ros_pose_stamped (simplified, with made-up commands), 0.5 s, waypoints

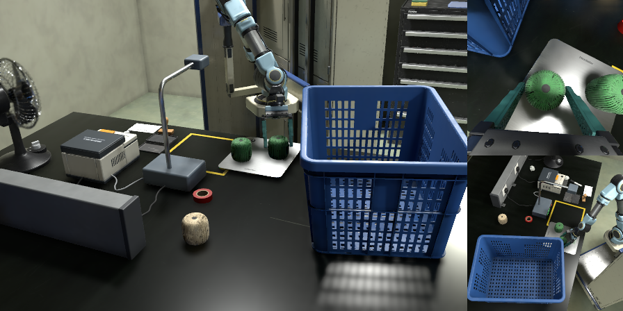R 580 -291 66, 50 -18 -85, -34 -94 0, 80. Camera 2063 -988 841, -84 30 -45, 35 93 -5
pose: {position: {x: 0.5804, y: -0.2912, z: 0.0659}, orientation: {x: 0.946, y: -0.168, z: 0.272, w: 0.047}}
gripper: {position: 0.0800}

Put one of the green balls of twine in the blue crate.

pose: {position: {x: 0.5845, y: -0.2927, z: 0.0448}, orientation: {x: 0.946, y: -0.168, z: 0.272, w: 0.048}}
